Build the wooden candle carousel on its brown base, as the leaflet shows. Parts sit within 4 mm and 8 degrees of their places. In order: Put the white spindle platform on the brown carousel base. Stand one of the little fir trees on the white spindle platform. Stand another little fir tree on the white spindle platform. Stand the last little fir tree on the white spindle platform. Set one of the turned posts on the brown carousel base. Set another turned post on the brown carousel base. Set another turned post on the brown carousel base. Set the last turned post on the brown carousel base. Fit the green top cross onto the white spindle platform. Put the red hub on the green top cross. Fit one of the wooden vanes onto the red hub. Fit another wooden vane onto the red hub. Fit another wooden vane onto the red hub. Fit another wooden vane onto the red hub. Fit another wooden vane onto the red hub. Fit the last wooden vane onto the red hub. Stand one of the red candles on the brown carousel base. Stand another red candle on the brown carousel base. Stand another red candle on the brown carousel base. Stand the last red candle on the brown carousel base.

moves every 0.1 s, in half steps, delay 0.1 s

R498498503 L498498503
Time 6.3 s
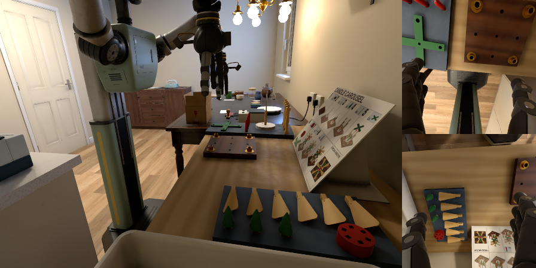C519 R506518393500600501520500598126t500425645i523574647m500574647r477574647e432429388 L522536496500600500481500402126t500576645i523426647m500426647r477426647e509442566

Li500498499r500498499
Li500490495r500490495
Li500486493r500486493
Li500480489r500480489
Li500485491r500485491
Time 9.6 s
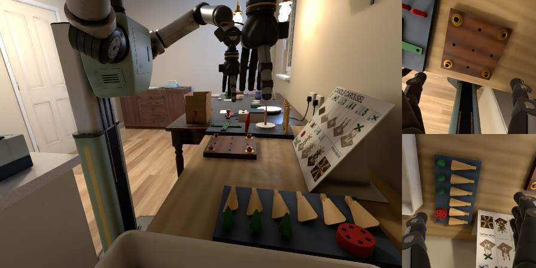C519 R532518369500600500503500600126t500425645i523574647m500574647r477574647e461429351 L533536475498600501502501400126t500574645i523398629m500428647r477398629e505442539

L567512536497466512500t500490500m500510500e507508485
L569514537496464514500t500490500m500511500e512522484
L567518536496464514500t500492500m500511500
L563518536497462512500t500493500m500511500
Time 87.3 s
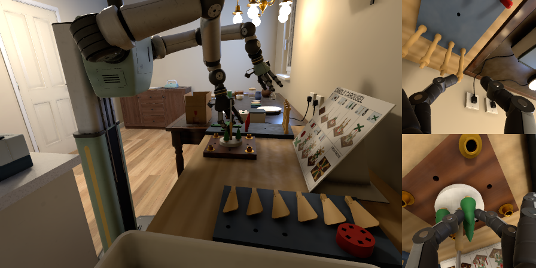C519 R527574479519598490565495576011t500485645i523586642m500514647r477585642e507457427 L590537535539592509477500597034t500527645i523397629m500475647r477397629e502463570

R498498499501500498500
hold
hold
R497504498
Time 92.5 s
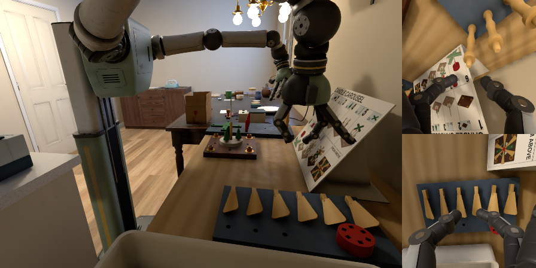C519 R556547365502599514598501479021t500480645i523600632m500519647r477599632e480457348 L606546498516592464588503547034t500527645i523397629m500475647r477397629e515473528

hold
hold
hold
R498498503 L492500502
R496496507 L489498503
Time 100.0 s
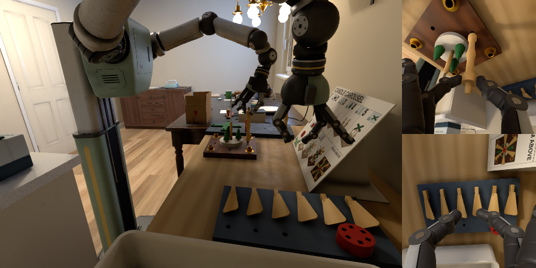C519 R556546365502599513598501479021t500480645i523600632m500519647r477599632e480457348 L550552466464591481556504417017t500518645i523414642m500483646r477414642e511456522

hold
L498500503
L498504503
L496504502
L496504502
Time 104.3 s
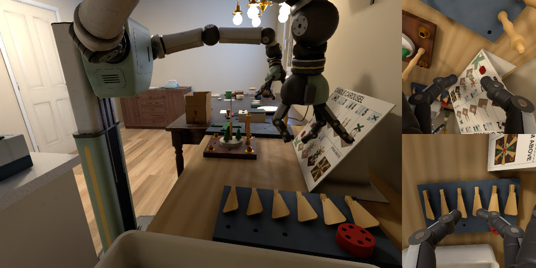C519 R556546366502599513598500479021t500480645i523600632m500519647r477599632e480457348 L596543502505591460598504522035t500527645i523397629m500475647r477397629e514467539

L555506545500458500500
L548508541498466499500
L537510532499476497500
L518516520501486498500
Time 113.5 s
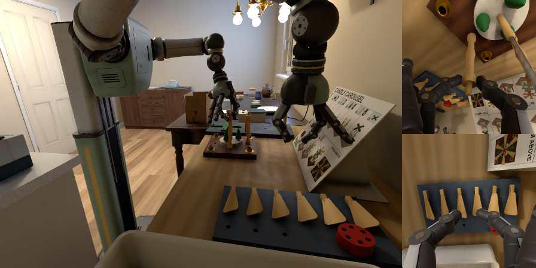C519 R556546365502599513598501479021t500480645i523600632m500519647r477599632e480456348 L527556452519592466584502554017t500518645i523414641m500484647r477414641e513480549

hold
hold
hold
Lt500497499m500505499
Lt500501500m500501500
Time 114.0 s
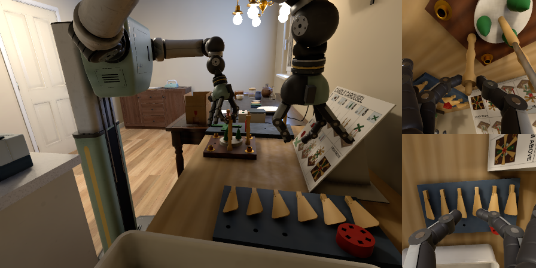C519 R556546365502599513598501479021t500480645i523600632m500519647r477599632e480456348 L527557452519592465584503554017t500518645i523414641m500483647r477414641e513480549

L499500502m500499500
Lt500501500
Lt500501500m500499500
L498498503m500499500
L498492503t500505500i500499499m500495500r500499499
L498482503t500508499i500492494m500492499r500492494
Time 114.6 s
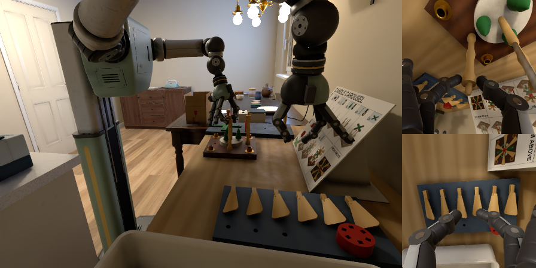C519 R556546365502599513598501479021t500480645i523600632m500519647r477599632e480456348 L527557452519592466584503554021t500520646i523414641m500481647r477414641e513480550

L497460501t500507499i500489493r500489493
L498442503i500488491m500496500r500488491
L509446512502496501500t500502500i500490493r500490493
L527462526502490501500
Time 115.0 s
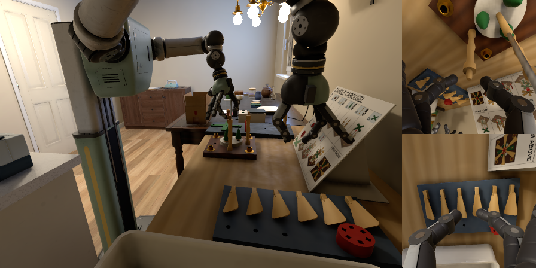C519 R556546365502599513598501479021t500480645i523600632m500519647r477599632e480456348 L528548453520592466584502554035t500527645i523403634m500474647r477403634e512474550

L550478545500480500500i500496497r500496497
L569486560500470500500i500498498r500498498e488488535
L573492565500464500500
L569494563500462500500
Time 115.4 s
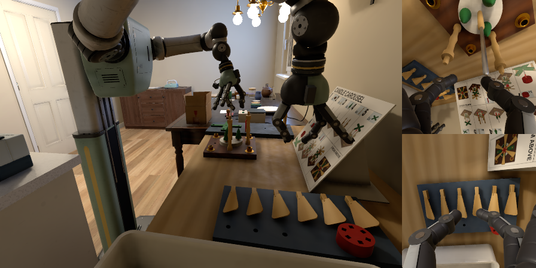C519 R556546366502599513598501479021t500480645i523600632m500519647r477599632e480457348 L540544463525592470573503568036t500528645i523398630m500474647r477398630e510471557

L565496558501464498500i500497497r500497497
L566496557499464497500i500496496r500496496
L563496555499464497500i500496496r500496496e496490507
L560498555500462500500e496478502
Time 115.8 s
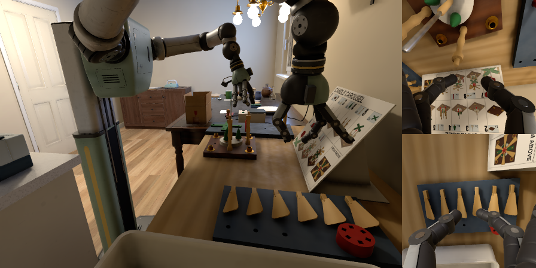C519 R556546365502599513598500479021t500480645i523600632m500519647r477599632e480457348 L555543475533592478551503586036t500528645i523401632m500474647r477401632e509471560

L560498555500464500500e499478495
L559498552501464498500
L559496552501464498500
L559496552500464500500
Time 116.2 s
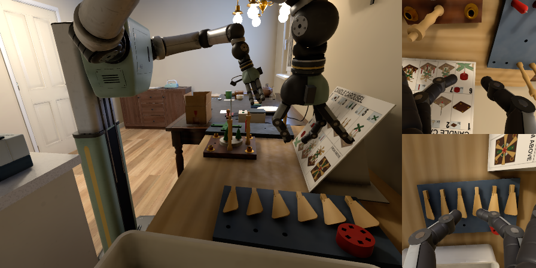C519 R556546365502599513598500479021t500480645i523600632m500519647r477599632e480457348 L570543487538592488525502597036t500528645i523401633m500474647r477401633e508468560

L561498554500464500500
L561500554501464498500
L563498555501464498500
L563498555501464498500
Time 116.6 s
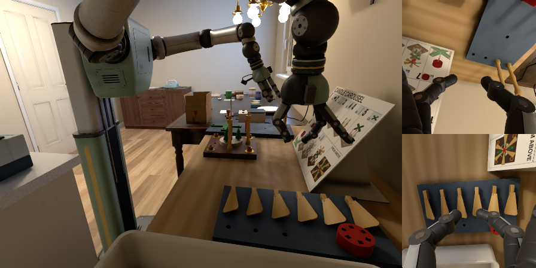C519 R556546365502599513598500479021t500480645i523600632m500519647r477599632e480457348 L582543498539592498501502600036t500528645i523401633m500474647r477401633e510468557

L565498558499462497500
L567498559499464497500
L572500562500464500500
L570506561500466500500e517504410
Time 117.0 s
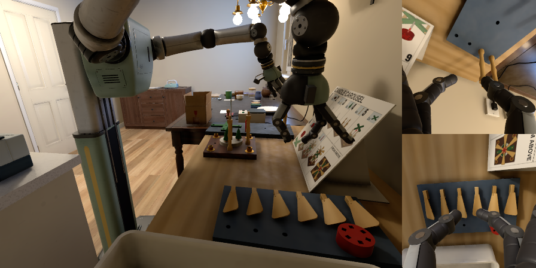C519 R556546365502599513598500479021t500480645i523600632m500519647r477599632e480457348 L599543512538592510470502595036t500528645i523401633m500474647r477401633e513470545

L559508552501472498500e514508403
L546506540501480498500e509524400
L527514526501490498500r500496496e506528424
L509518512e503526464
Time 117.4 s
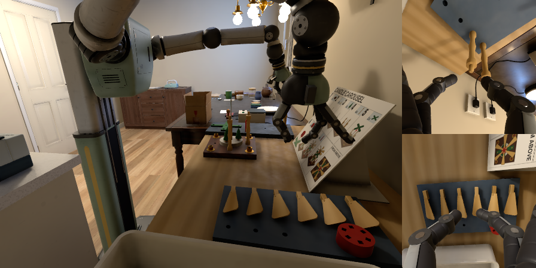C519 R556546365502599513598500479021t500480645i523600632m500519647r477599632e480457348 L612546522535592517453502588036t500528645i523401633m500474647r477401633e515472527

L499514506
hold
Lr500496496
hold
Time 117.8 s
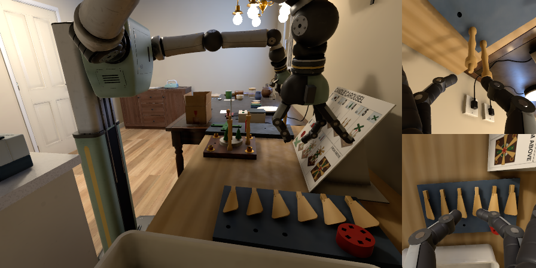C519 R556546366502599513598500479021t500480645i523600632m500519647r477599632e480457348 L613548523536592518453502588036t500528645i523401633m500474647r477402633e515474526

hold
hold
L491500504r500496496
L488500504
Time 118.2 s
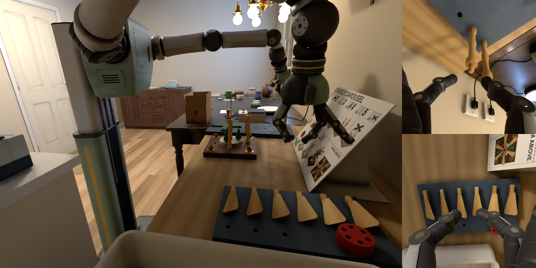C519 R556546365502599513598501479021t500480645i523600632m500519647r477599632e480457348 L613548522536592518453502588036t500528645i523401633m500474647r477402633e515474526

L488498504
hold
Lr500496496
hold
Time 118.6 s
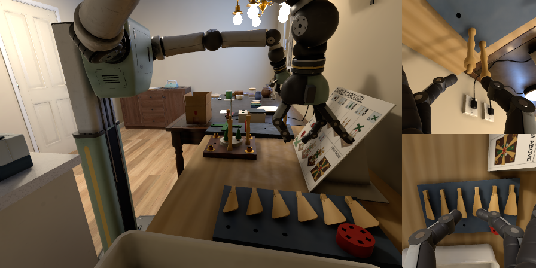C519 R556546366502599513598501479021t500480645i523600632m500519647r477599632e480457348 L612548523536592518453502588036t500528645i523401633m500474647r477402633e515473528

L495504501
L493518503499500497500
L492530502r500496496
L492532505498498499500
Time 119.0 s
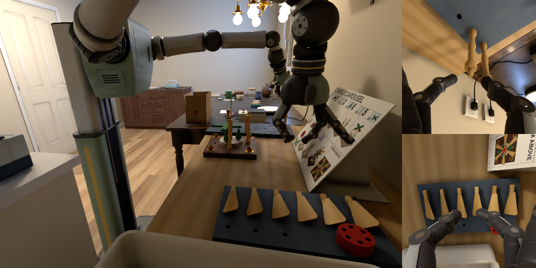C519 R556546365502599513598501479021t500480645i523600632m500519647r477599632e480457348 L612552523537591518453502588036t500528645i523401633m500474647r477402634e515475531

L495528501
L495522501
L495516501r500496496
hold
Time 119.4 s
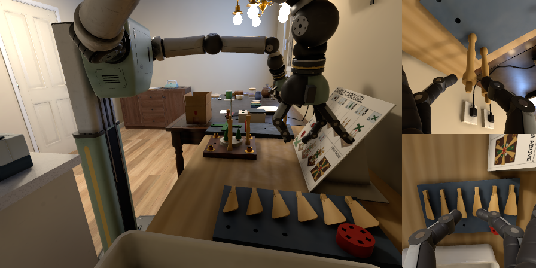C519 R556546365502599513598501479021t500480645i523600632m500519647r477599632e480457348 L612557523537591517452503588036t500528645i523401633m500474647r477403634e515478530

hold
hold
Lr500496497
hold
hold
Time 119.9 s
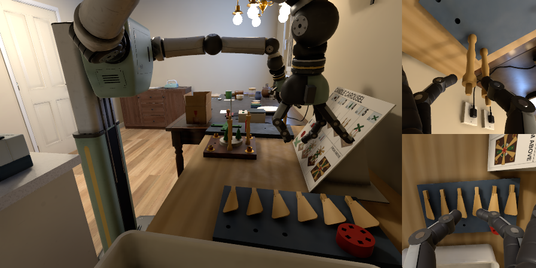C519 R556546365502599513598501479021t500480645i523600632m500519647r477599632e480457348 L612557523537591517452503588036t500528645i523401633m500474647r477402633e515478530

L496498502r500496496
hold
Lr500496497
hold
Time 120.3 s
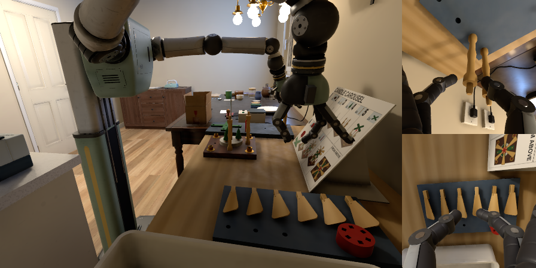C519 R556546365502599513598501479021t500480645i523600632m500519647r477599632e480457348 L613557522537591517452503588036t500528645i523401633m500474647r477401632e515478529

Lt500499500m500502500r500497497
Lt500496500m500505500
L491500504t500495500m500506500
Lt500495500m500506500
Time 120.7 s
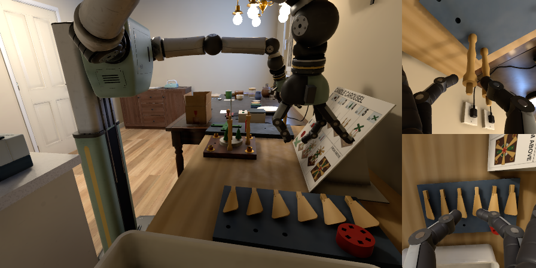C519 R556546365502599513598501479021t500480645i523600632m500519647r477599632e480457348 L612557522537591517452503588031t500526645i523401633m500477647r477398629e515478529

Lt500495500m500506499
Lt500495500m500506499
Lt500495500m500506500
Lt500495500m500505500
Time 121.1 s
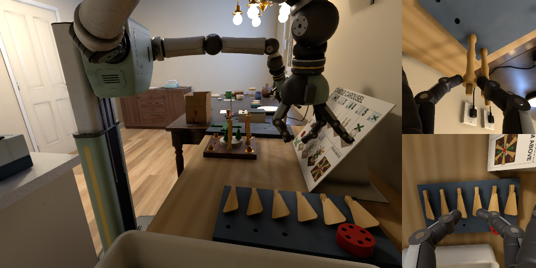C519 R556546365502599513598501479021t500480645i523600632m500519647r477599632e480457348 L612557523537591517452503588020t500520645i523401633m500483647r477398629e515478531

Lt500498499i500497497m500504498r500501501
Lt500495498i500500499m500508496r500505504
Li500503502r500506505
Lt500493498i500504503m500509497r500506505
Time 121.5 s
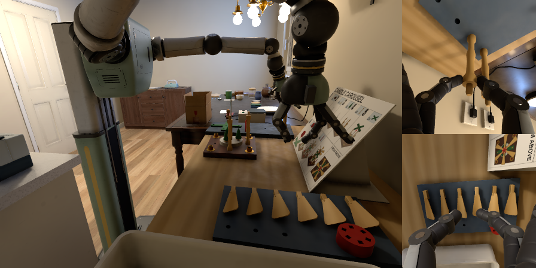C519 R556546365502599513598501479021t500480645i523600632m500519647r477599632e480457348 L612557523537591517452503588018t500520645i523405635m500484646r477401632e515478531

Li500503502r500506505
Lr500507505
hold
L493490503i500498498r500507504
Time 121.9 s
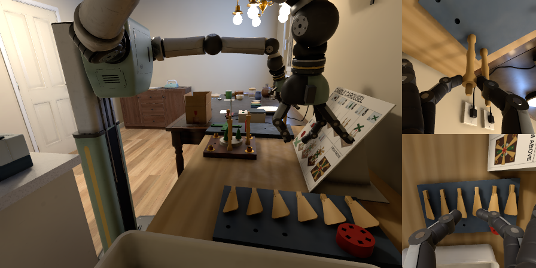C519 R556546365502599513598501479021t500480645i523600632m500519647r477599632e480457348 L612557523537591517452503588018t500519645i523412640m500484646r477409638e515478531

L493480503r500507504
L493470503r500507504
L493466503
L483466497
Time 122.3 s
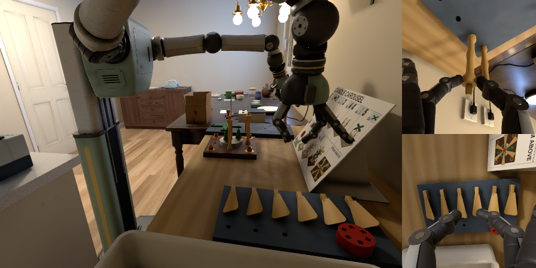C519 R556546365502599513598501479021t500480645i523600632m500519647r477599632e480457348 L612552523537591517452503588018t500519645i523413642m500484646r477416642e515475531

L468466490
L443472482500502500500
L421478473500506500500
L415482470498516499500
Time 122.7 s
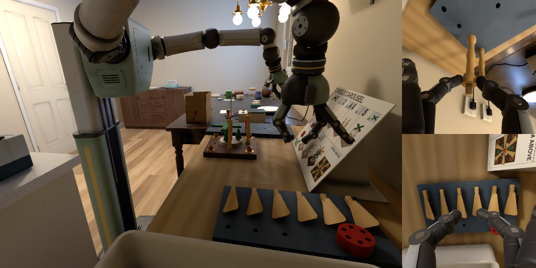C519 R556546365502599514598501479021t500480645i523600632m500519647r477599632e480457348 L601546518537591517454503589018t500519645i523414642m500484646r477417642e513469545

L428488472500530500500
L437494476499538502500
L444496480499540502500
L448494482499542502500
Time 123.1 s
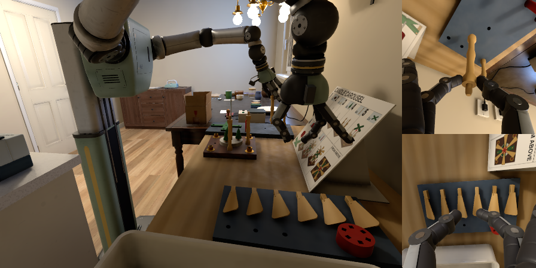C519 R556546365502599514598501479021t500480645i523600632m500519647r477599632e480457348 L587545512541591506478503598018t500519645i523414642m500484646r477417642e508466560

L449494483499542502500
L450494482500542500500
L452496483500542500500e481494535
L454496484499540502500
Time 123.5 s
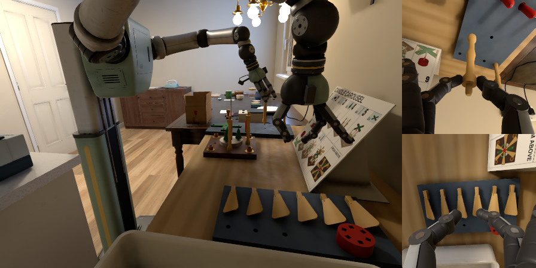C519 R556546366502599513598501479021t500480645i523600632m500519647r477599632e480457348 L577544507540591493510503599018t500519645i523414642m500484646r477417642e503465570

L453496485499540502500
L454494484499540502500e484512530
L454494484500540500500
L452496483500542500500
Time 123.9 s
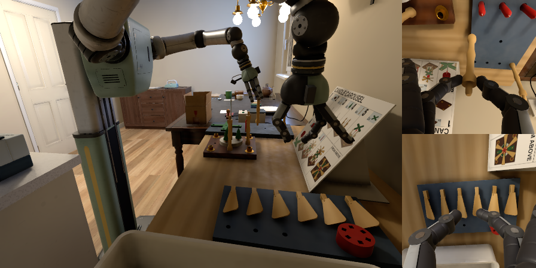C519 R556546366502599513598501479021t500480645i523600632m500519647r477599632e480457348 L567543503536591481540503592018t500519645i523414642m500484646r477417642e499467577

L452496483499542502500
L450496482499540502500
L451498480500540500500
L449498480500540500500
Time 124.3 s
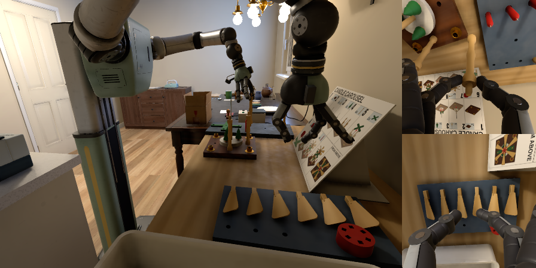C519 R556546366502599513598501479021t500480645i523600632m500519647r477599632e480457348 L556542499528592471566503575018t500519645i523414642m500484646r477417642e496467581

L444500477500540500500
L434504474500534500500
L424510470499522502500e498502503
L429520471499512502500e502504497
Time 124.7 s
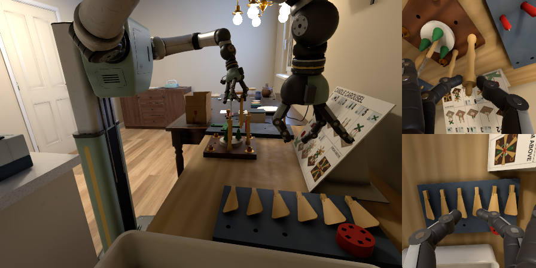C519 R556546366502599513598501479021t500480645i523600632m500519647r477599632e480457348 L542544493520592465583504556018t500519645i523414642m500484646r477417642e495468583

L446530477
L466534486
R499498502 L486532496
L495522501
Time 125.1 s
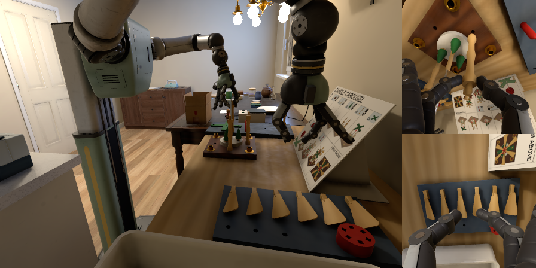C519 R556546365502599513598501479021t500480645i523600632m500519647r477599632e480457348 L534551489519592465584504555018t500519645i523414642m500484646r477417642e496471583

hold
hold
hold
hold
hold
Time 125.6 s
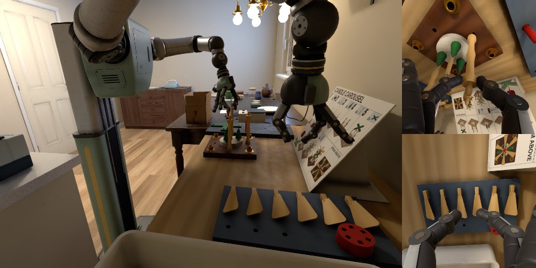C519 R556546366502599513598500479021t500480645i523600632m500519647r477599632e480457348 L534552489519592465584504555018t500519645i523414642m500484646r477417642e496472583

L502498501
L503498499
hold
hold
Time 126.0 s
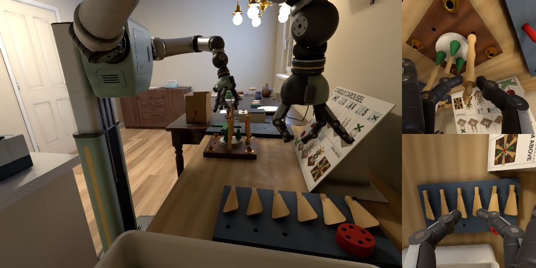C519 R556546366502599513598501479021t500480645i523600632m500519647r477599632e480457348 L535552489519592465584504555018t500519645i523414642m500484646r477417642e496472583

L498500503
L498502503501500498500
L498506503503500499500
L499506502
L499506502
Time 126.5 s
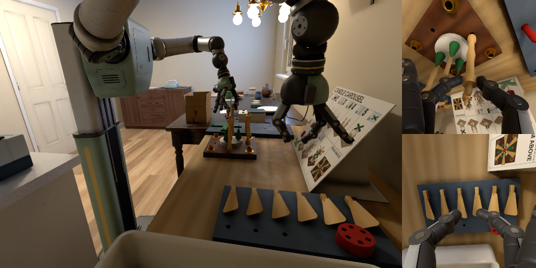C519 R556546366502599513598501479021t500480645i523600632m500519647r477599632e480457348 L535553489519592466584503555018t500519645i523414642m500484646r477417642e496472582

L497506501
L497504501
L497502501
hold
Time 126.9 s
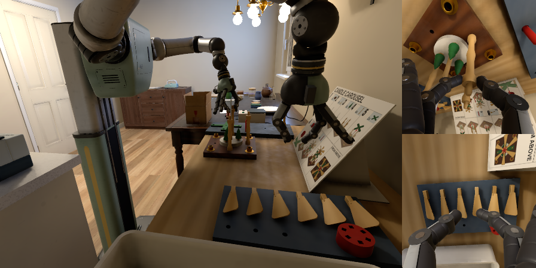C519 R556546366502599513598501479021t500480645i523600632m500519647r477599632e480457348 L535554489519592466584503555018t500519645i523414642m500484646r477417642e497473582

hold
hold
L496508502
L496518502
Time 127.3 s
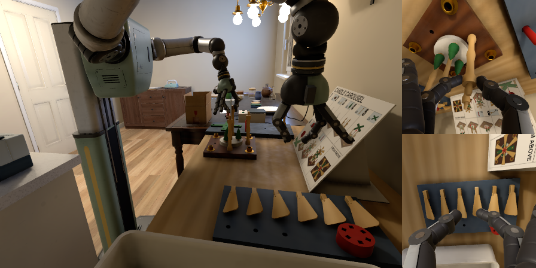C519 R556546365502599513598501479021t500480645i523600632m500519647r477599632e480457348 L535555489519592466584503555018t500519645i523414642m500484646r477417642e497473582

L497514501
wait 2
L497500501t500496499i500496497m500507498r500501501
Lt500499500i500499499m500502500r500501500
Lt500501500i500499500m500499500r500500499
